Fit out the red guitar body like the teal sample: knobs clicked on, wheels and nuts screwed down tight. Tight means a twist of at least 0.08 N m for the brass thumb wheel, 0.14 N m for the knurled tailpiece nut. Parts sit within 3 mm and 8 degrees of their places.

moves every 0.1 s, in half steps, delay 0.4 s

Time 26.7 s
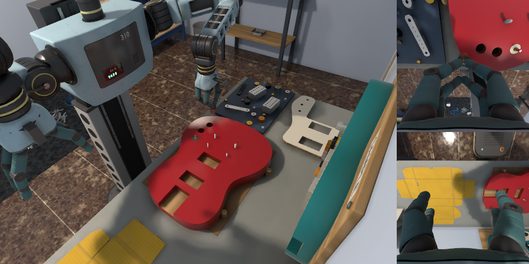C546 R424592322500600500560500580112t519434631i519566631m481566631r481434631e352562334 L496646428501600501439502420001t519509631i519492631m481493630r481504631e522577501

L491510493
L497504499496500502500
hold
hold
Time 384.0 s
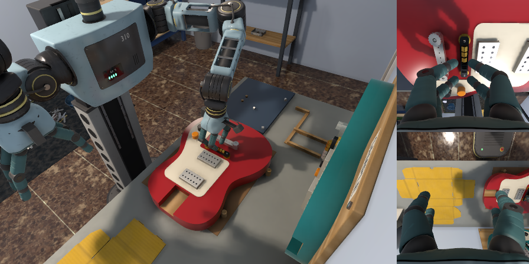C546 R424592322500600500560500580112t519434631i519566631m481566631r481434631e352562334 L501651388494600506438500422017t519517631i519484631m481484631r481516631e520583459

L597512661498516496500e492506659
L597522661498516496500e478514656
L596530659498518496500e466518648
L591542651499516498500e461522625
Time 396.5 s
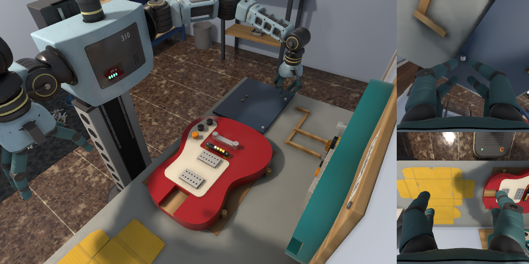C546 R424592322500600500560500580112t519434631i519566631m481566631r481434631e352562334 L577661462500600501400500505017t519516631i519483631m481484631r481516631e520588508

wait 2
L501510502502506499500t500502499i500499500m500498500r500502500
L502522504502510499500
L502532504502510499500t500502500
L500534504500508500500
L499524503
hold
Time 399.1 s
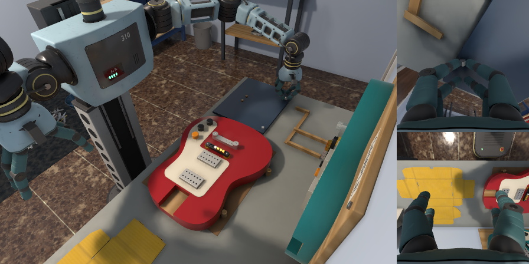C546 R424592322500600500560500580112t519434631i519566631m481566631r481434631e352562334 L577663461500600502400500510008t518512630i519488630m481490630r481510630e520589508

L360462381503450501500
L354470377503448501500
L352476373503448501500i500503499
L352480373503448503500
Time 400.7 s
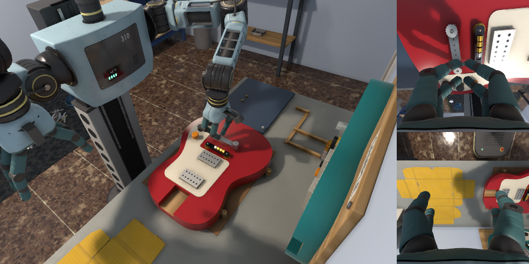C546 R424592321500600500560500580112t519434631i519566631m481566631r481434631e352562334 L500650393494600507435501424008t518512630i519488630m481491629r481509630e521582463

hold
hold
hold
hold
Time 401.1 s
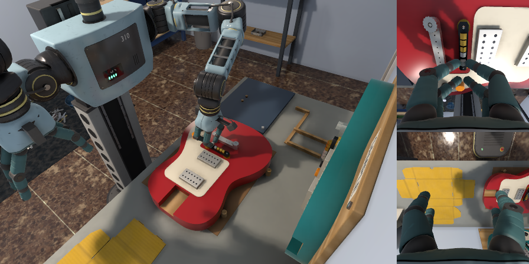C546 R424592322500600500560500580112t519434631i519566631m481566631r481434631e352562334 L497652390493600506439501421008t518512630i519488630m481491629r481509630e520584459

L500498504
L500498506
hold
hold
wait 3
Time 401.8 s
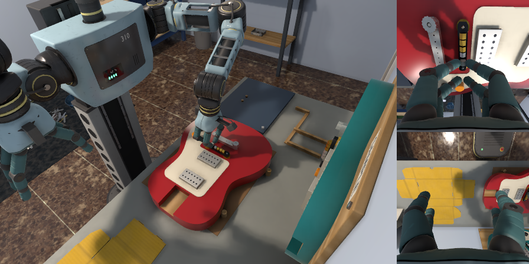C546 R424592322500600500560500580112t519434631i519566631m481566631r481434631e352562334 L497652390493600506439501421008t518512630i519488630m481491629r481509630e520584459

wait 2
L501502502500504500500
L503504501500506500500
L503506501
L501508502
L499508503
L499510503
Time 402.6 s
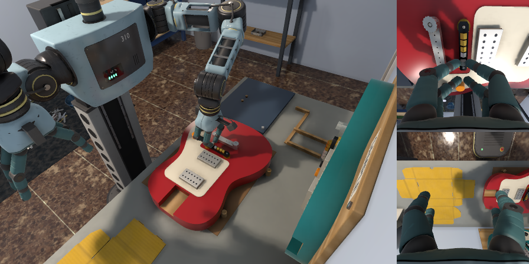C546 R424592322500600500560500580112t519434631i519566631m481566631r481434631e352562334 L497652390493600506438501421008t518512630i519488630m481491629r481509630e520584460

L499508503
hold
hold
hold
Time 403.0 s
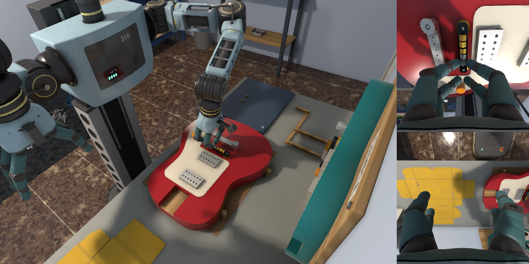C546 R424592322500600500560500580112t519434631i519566631m481566631r481434631e352562334 L497654390493600506437501422008t518512630i519488630m481491629r481509630e520584459

hold
L501500502t500499500i500501500
Lt499500500i500501500
Lt500502500i500498500m500498500r500502500
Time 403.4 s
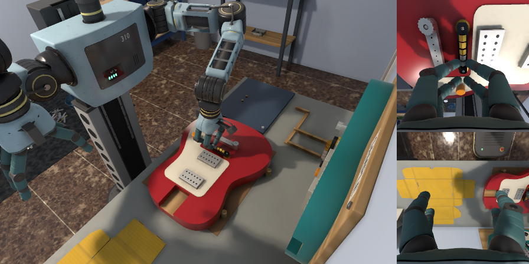C546 R424592322500600500560500580112t519434631i519566631m481566631r481434631e352562334 L497655390493600506437501422008t518512630i519488630m481491629r481509630e520585459

L499500503t500503500i500497500m500497500r500503500
hold
Lm500497501r500504501
L499494503t500501500i500498500m500496501r500504501
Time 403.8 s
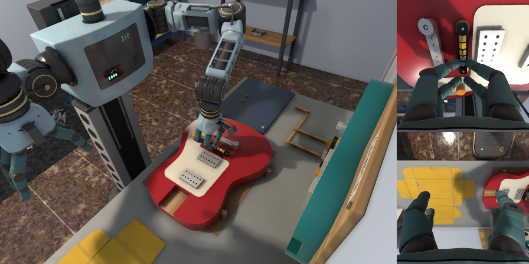C546 R424592322500600500560500580112t519434631i519566631m481566631r481434631e352562334 L497655390493600506437501422008t518512631i519488631m481491629r481509630e520585459

L499484503t500501500r500504501
L508470508497504499500m500497501
L520458518497512499500
L548456537497530499500
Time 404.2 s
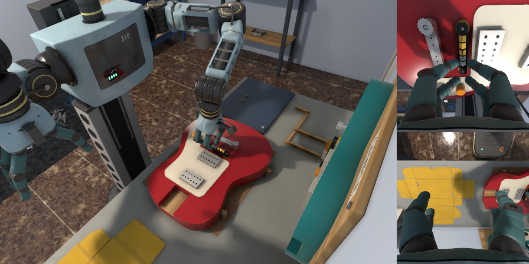C546 R424592322500600500560500580112t519434631i519566631m481566631r481434631e352562334 L497655390493600506437501422014t518515631i519485631m481487630r481513630e520585459

L586464562497552499500r500501500
L621480584497572497500
L645496598496586495500
L656514604494592496500e513506609
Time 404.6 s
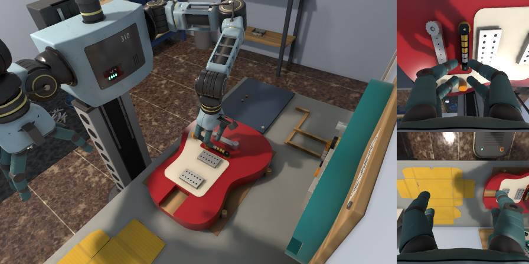C546 R424592322500600500560500580112t519434631i519566631m481566631r481434631e352562334 L500649392494600505433500426016t518516631i519484631m481484631r481516631e521582462

L658528605495594498500e505508602
L651542598495588498500
L636554587495580498500
L604558567497562497500
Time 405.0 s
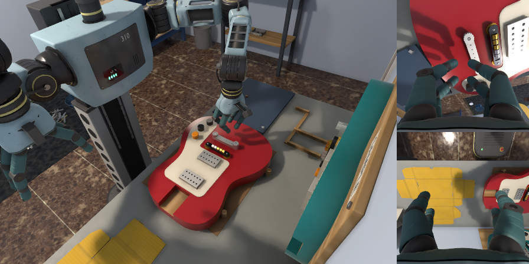C546 R424592322500600500560500580112t519434631i519566631m481566631r481434631e352562334 L521648405498600504408500460016t518516631i519484631m481484631r481516631e524582479

L569558547499542498500
L539546525499524498500
hold
hold
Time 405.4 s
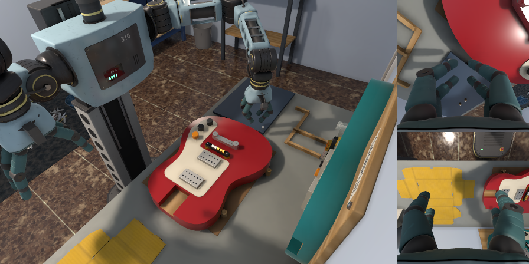C546 R424592322500600500560500580112t519434631i519566631m481566631r481434631e352562334 L543655419499600502400499504016t518516631i519484631m481484631r481516631e524585491

hold
hold
hold
hold
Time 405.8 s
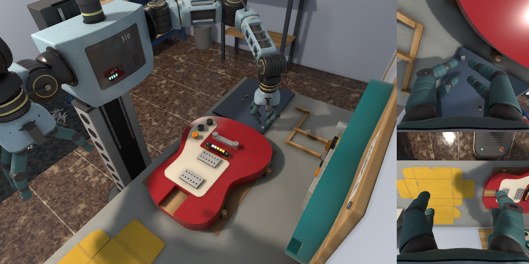C546 R424592322500600500560500580112t519434631i519566631m481566631r481434631e352562334 L548661422500600501401500515016t518516631i519484631m481484631r481516631e524588492

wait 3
L498498501
hold
hold
L498512501500502500500t500502500i500498500m500498500r500502500
L496522502
L497532503
L497534503
L497526503
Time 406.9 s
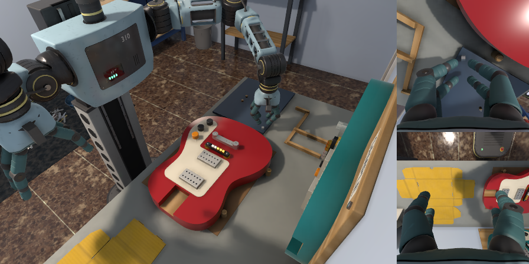C546 R424592322500600500560500580112t519434631i519566631m481566631r481434631e352562334 L548661422500600501401500515016t518516631i519484631m481484631r481516631e524588492

hold
hold
hold
Lt500500501
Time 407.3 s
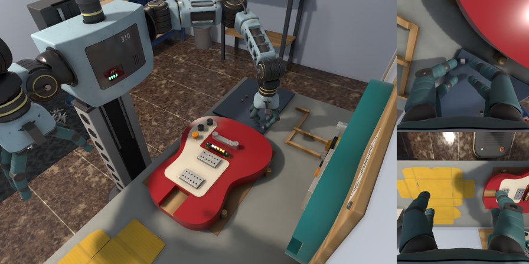C546 R424592322500600500560500580112t519434631i519566631m481566631r481434631e352562334 L548666422500600502401500515020t518518631i519482631m481482631r481518631e524590491

hold
Lt500496500i500504500m500505500r500496500
Lt500495500
Lm500505500r500496500
Lt500496500i500504500m500505500r500496500
Lt500497500i500504500r500496500
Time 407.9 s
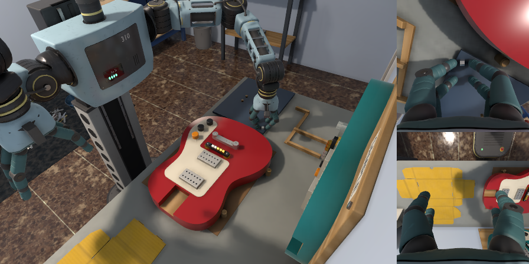C546 R424592322500600500560500580112t519434631i519566631m481566631r481434631e352562334 L547667422500600501401500516019t518517631i519482631m481482631r481518631e524590491

Li500504500r500496500
Lt500498499i500503499m500504498r500496499
Lt500498499
L501496502t500497499i500503499m500504499
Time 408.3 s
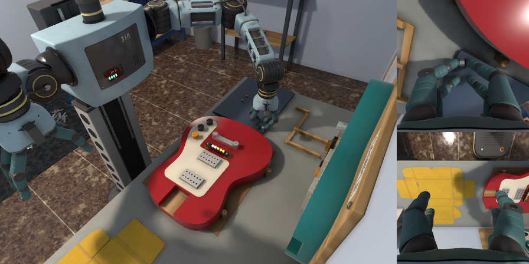C546 R424592322500600500560500580112t519434631i519566631m481566631r481434631e352562334 L547667422500600501401500516009t518512631i519487631m481488631r481513631e524590491

L499488503
L503478512m500501500
L510472530
L521478552
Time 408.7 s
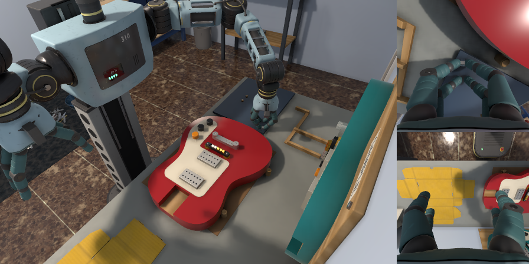C546 R424592322500600500560500580112t519434631i519566631m481566631r481434631e352562334 L547667422500600501401500515006t518511630i519489630m481492630r481509630e524590491

L530492572
L530508572
L524516557
L513518538
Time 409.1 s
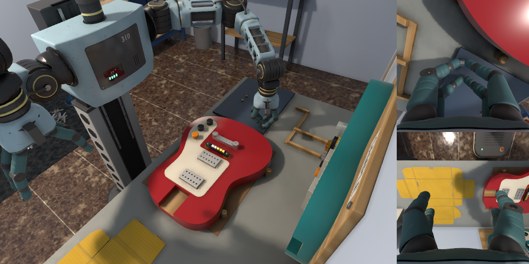C546 R424592322500600500560500580112t519434631i519566631m481566631r481434631e352562334 L548664424500600501401500516005t518510630i519488631m481493630r481509630e524589495

L507516521
L503512512
hold
hold
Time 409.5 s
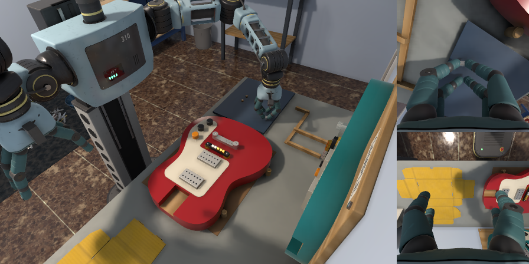C546 R424592322500600500560500580112t519434631i519566631m481566631r481434631e352562334 L553665434500600501401500516005t518510630i519488631m481493630r481509630e522589501

hold
L498500501
hold
Lt500499500
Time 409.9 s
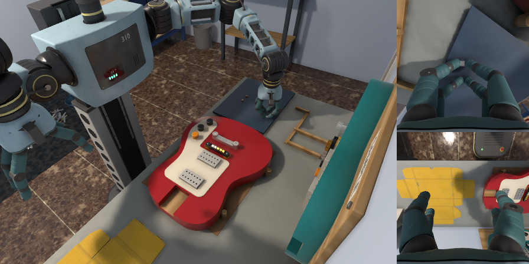C546 R424592322500600500560500580112t519434631i519566631m481566631r481434631e352562334 L554667436500600501401500515005t518510630i519488631m481493630r481509630e522590502

Li500501500
Lt500501500i500499500m500499500r500501500
Lt500503500i500496500m500496500r500504500
Lt500505500i500495500m500495500r500505500
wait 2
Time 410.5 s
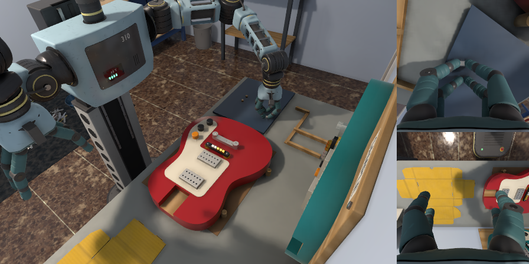C546 R424592322500600500560500580112t519434631i519566631m481566631r481434631e352562334 L554667436500600501401500515006t518510631i519488631m481493630r481509630e522590502

Li500498500
Lt500501500i500498500
L498492501t500501500
L498482501500498500500
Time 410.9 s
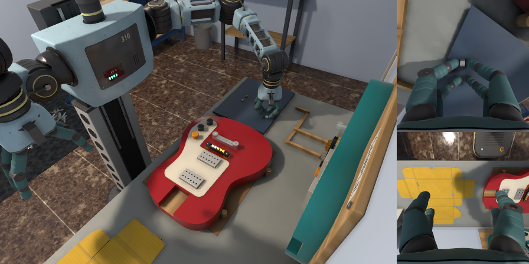C546 R424592322500600500560500580112t519434631i519566631m481566631r481434631e352562334 L554667436500600501401500515014t518514630i519485631m481489630r481513630e522590502

L498472501500488500500i500501500m500498500
L494470502500470500500m500497501r500501501
L490474502500442500500m500496501r500502501e501484502
L485482500500412500500t500501501
L481488497500388500500i500500501
L480492493500374500500r500501500
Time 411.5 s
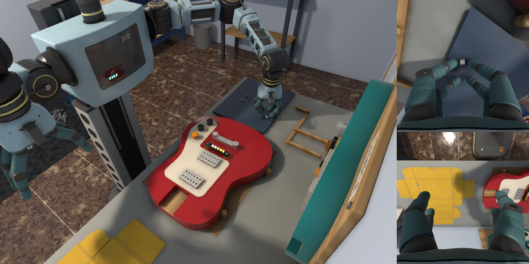C546 R424592322500600500560500580112t519434631i519566631m481566631r481434631e352562334 L554665436500600501401500514017t518516630i519483631m481488630r481514630e522589502

L481494491500366500500
L482496488500366500500
L486496486500376500500
L488498488500390500500
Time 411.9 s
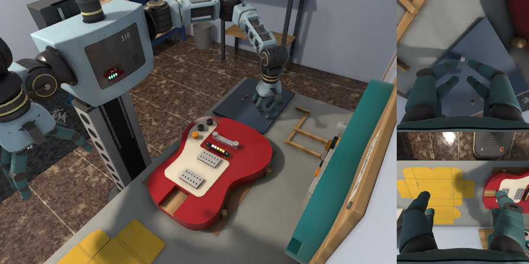C546 R424592322500600500560500580112t519434631i519566631m481566631r481434631e352562334 L551661436500600501406500466017t518517631i519484631m481485631r481516631e522587503

L494500490500414500500
L495502493500438500500e503494492
L498500496500464500500e501494493
L497500499
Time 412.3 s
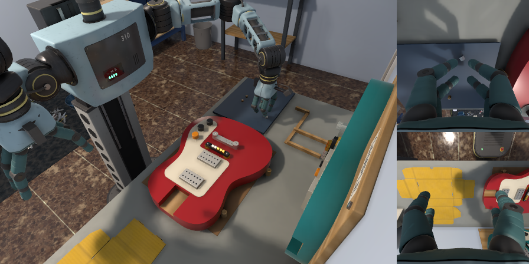C546 R424592322500600500560500580112t519434631i519566631m481566631r481434631e352562334 L549661434499600501451500413017t518517631i519484631m481484631r481516631e522588502

hold
hold
hold
hold
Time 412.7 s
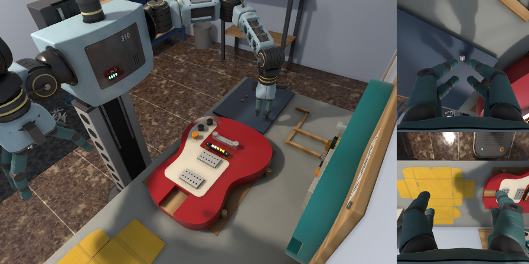C546 R424592322500600500560500580112t519434631i519566631m481566631r481434631e352562334 L548661432498600500482500402017t518517631i519484631m481484631r481516631e522587502

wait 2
L501510502t500501499i500498499m500498500r500502500
L502522504
L502532504t500501500i500499500
L501532502
L499524503
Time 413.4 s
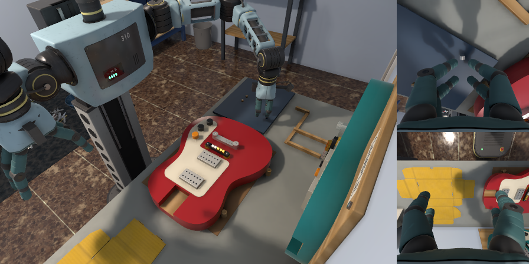C546 R424592322500600500560500580112t519434631i519566631m481566631r481434631e352562334 L548661432498600500484500401017t518517631i519483631m481484631r481517631e522587501

hold
hold
hold
Lt500495500i500505500m500504500r500495500
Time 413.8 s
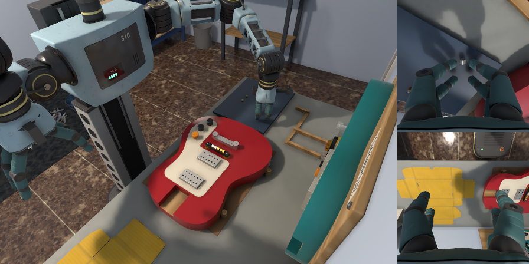C546 R424592322500600500560500580112t519434631i519566631m481566631r481434631e352562334 L549666432498600500484500401020t518518631i519482631m481483631r481518631e522589501

hold
Lt500495500i500505500
Lt500497500i500504500m500504500r500496500
Lt500497499i500505499m500503499r500496499
